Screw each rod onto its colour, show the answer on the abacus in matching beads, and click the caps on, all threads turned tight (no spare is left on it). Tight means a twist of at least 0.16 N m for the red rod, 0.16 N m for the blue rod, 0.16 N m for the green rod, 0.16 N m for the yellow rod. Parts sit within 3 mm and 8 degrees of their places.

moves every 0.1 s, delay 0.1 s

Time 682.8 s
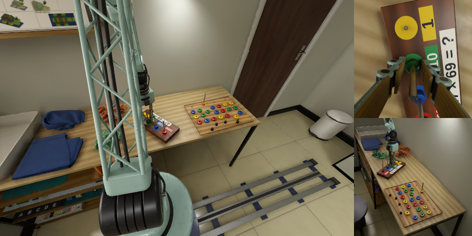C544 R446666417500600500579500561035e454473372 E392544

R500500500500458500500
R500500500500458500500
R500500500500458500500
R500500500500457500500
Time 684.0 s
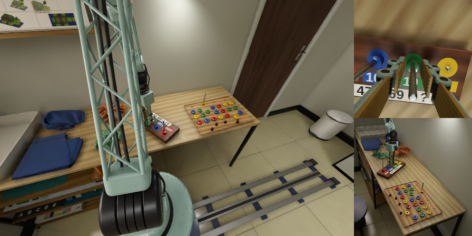C544 R446666417500600500418500558035e454473372 E392544

R500500500500469500484
R500500500500478500500
R500500500500486500500
R500500500500493500500
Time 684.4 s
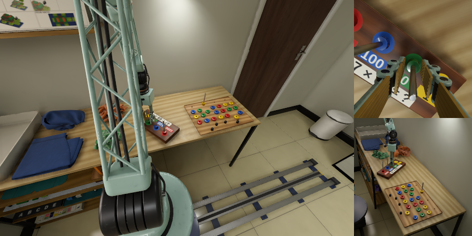C544 R446666417500600500401500515034e454473372 E392544

hold
hold
hold
hold
R500500500500518500500
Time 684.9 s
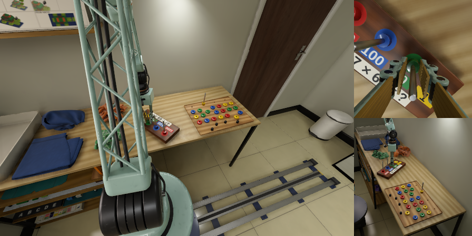C544 R446666417500600500400500509027e454473372 E392544

R500501500500535500500
R500501500500543500500
R500500500500543500500
R500500500500542500500
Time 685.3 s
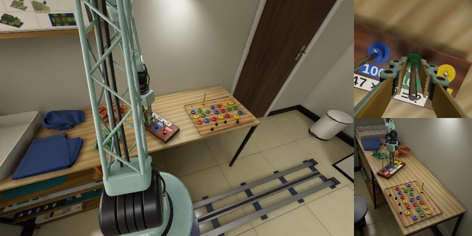C544 R446666417500600500416500554027e454473372 E392544

R500501500500542500500
R500501500500542500500
R500501500500543500500
R500501500500543500500
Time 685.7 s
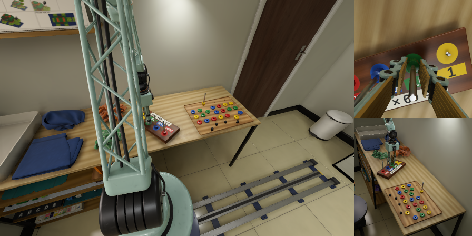C544 R446666417500600500463500593027e454473372 E392544

R500501500500542500500
R500501500500542500500
R500501500500542500500
R500501500500542500500
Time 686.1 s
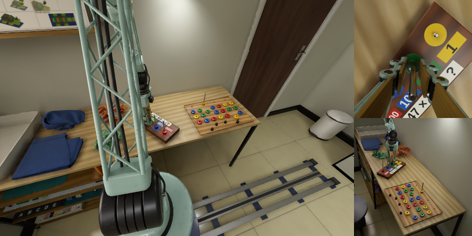C544 R446666417500600500525500597027e454473372 E392544

R500501500500543499500
R500501500500543499500
R500501500500543500500
R500500500500542501500
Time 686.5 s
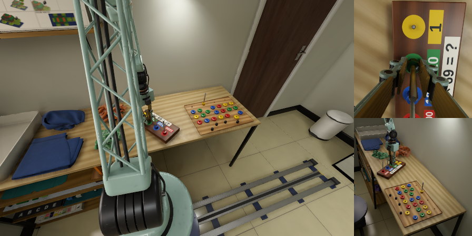C544 R446666417501600500577500564027e454473372 E392544

R500500500500542500500
R500500500500543500500
R500500500500543500500
R500500500500542500500
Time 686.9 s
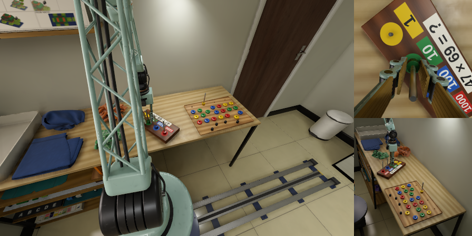C544 R446666417500600500600500507027e454473372 E392544

R500500500500542500500
R500500500500543500500
R500500500500543500500
R500500500500542500500
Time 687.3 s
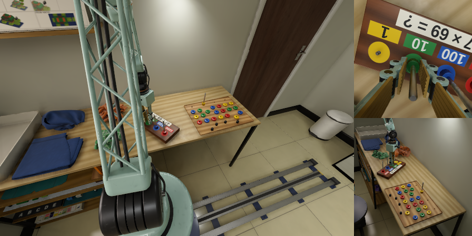C544 R446666417500600500585500447027e454473372 E392544

R501500500500543500500
R501500500500542500500
R501500500500542500500
R500500500500542499500
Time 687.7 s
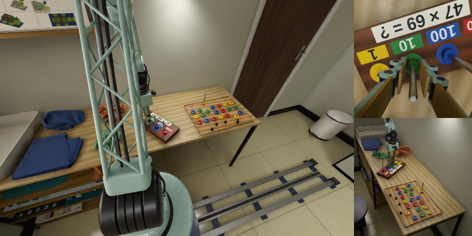C544 R446666417499600500538500408027e454473372 E392544

R500500500500543499500
R500500500500543500500
R500500500500543501500
R501500500500543500500
